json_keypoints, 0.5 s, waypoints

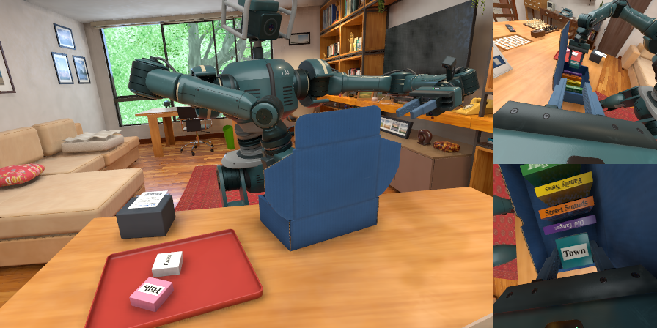R 482 -93 108, -1 26 -97, 100 7 1, 54. L 469 247 266, 7 -95 -30, -100 -7 1, 32. Base. Camera 1052 -361 377, -92 26 -29, 29 95 -7
{"right": {"points": [483.0, -123.8, 224.2, 445.2, -95.3, 107.9, 519.2, -89.8, 108.9]}, "left": {"points": [461.5, 361.6, 301.6, 443.6, 245.3, 266.4, 495.1, 249.1, 265.7]}, "base": [0.0, 0.0, 0.000]}

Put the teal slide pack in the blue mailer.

{"right": {"points": [485.1, -124.4, 160.0, 449.1, -96.1, 43.8, 518.8, -91.3, 44.3]}, "left": {"points": [461.7, 361.5, 301.5, 443.9, 245.3, 266.3, 495.4, 249.1, 265.6]}}
